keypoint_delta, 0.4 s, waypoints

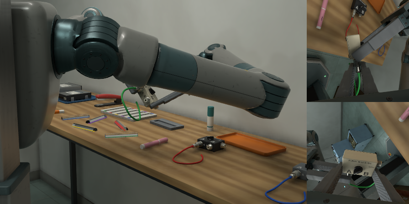R -19 235 1278, -86 41 -29, 50 78 -38, 75. L -51 212 1255, 53 76 -38, 77 -62 -17, 17. Camera 1218, 0 20 98, 100 0 0

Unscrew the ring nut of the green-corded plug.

R500500501504506496494491503 L472530505542439496567442485
